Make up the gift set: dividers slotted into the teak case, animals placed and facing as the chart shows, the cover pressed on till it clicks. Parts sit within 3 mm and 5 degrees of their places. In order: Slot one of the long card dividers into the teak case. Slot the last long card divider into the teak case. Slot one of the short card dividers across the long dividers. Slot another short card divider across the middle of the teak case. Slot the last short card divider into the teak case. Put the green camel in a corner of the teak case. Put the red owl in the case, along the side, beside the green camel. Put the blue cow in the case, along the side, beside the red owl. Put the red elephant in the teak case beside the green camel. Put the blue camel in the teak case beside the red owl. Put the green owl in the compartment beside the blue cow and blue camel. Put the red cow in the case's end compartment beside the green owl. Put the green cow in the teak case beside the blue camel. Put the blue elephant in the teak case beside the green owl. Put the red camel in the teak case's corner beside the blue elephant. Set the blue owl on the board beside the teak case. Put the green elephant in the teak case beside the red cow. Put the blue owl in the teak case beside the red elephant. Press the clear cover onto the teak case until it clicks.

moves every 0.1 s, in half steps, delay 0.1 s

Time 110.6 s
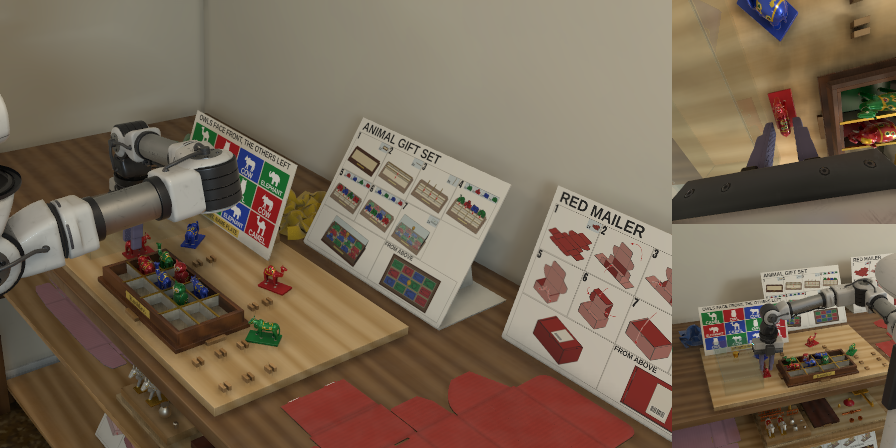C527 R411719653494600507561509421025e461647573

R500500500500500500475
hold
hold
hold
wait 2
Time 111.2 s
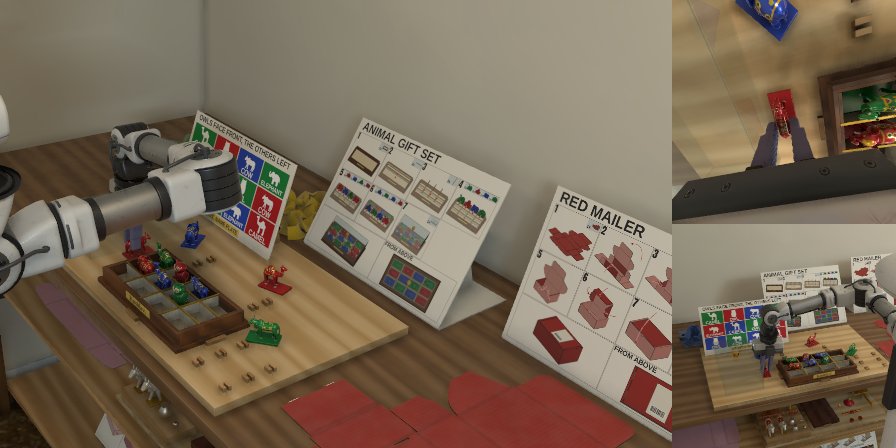C527 R411719653494600507561509421018e461647573

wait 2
R500490500
R500478500
R500458500
R500440500
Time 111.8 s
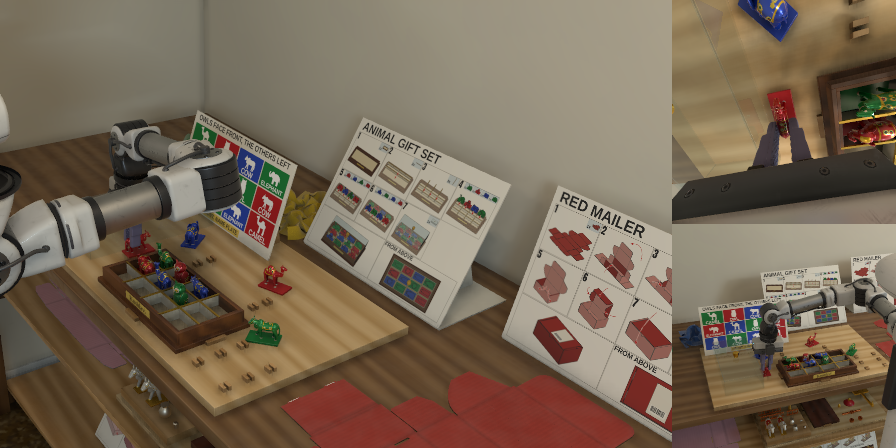C527 R411717653494600507561509421015e461646572

R502432498
R505436493500496500500
R516454475500482498500
R530470455498468498500
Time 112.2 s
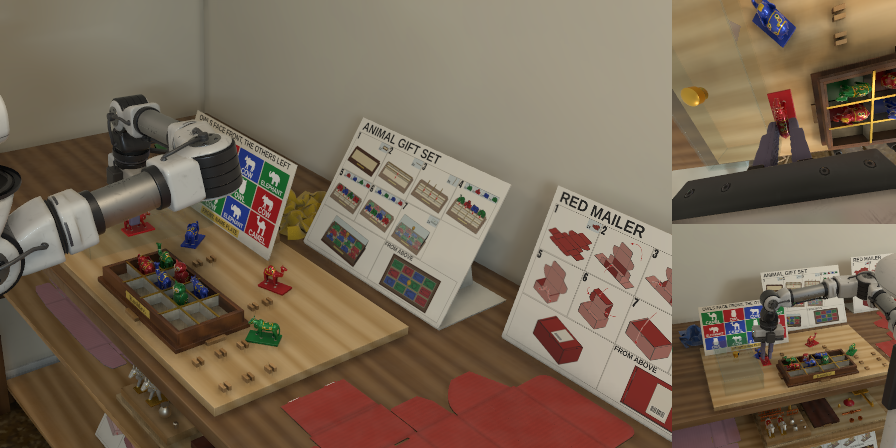C527 R411704652494600507561509422015e462639571

R546486430498452498500e540504433
R559496410498440498500
R567500399498432498500
R571500394497428496500
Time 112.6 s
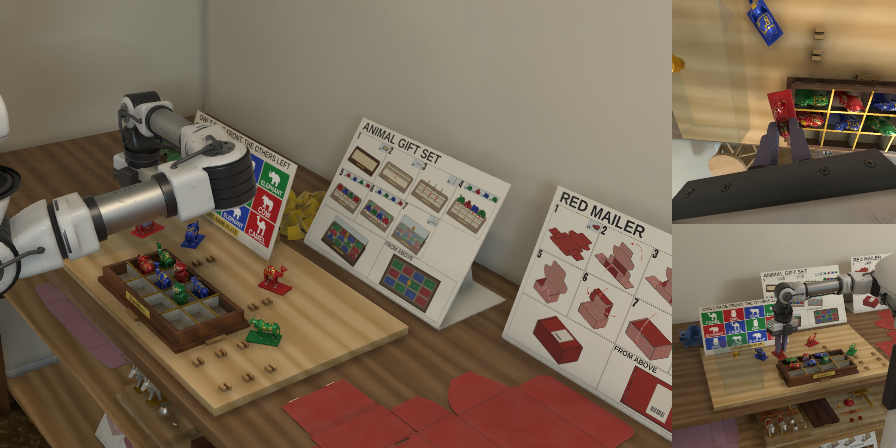C527 R420700638494600504584507447015e469638557

R571500394497426496500
R571500394497426496500
R571500394499428496500
R571500396499428496500
